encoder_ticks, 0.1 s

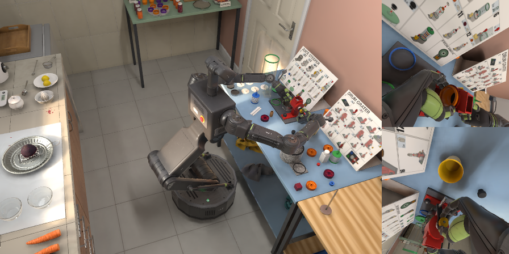R joints 82 56 -84 73 -46 63 -61, 594 -227 115, 37 93 -1, -11 3 -99, 17, tips 15 31 124, 24 62 125, 6 64 125, -9 40 58, -21 41 53. L joints 67 12 -61 60 101 -45 78, 617 -116 115, -20 -98 -2, -73 13 67, 50, tips 16 -14 124, 24 -79 125, 6 -79 125, -10 -43 56, -22 -42 51. Torso joints 262. Base. Camera -804 -1212 1569, 34 60 -72, 87 -49 0
2980,2687,1095,2882,1524,2762,1352,17,15,31,124,24,62,125,6,64,125,-9,40,58,-21,41,53,2815,2184,1353,2733,3199,1536,2936,50,16,-14,124,24,-79,125,6,-79,125,-10,-43,56,-22,-42,51,262,0,0,2048

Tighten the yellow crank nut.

2985,2674,1093,2857,1534,2794,1371,2,19,61,111,21,47,120,5,47,117,-10,41,57,-21,41,52,2815,2183,1353,2733,3198,1538,2937,34,18,-51,114,21,-60,121,6,-62,121,-10,-43,56,-21,-42,51,263,0,0,2048
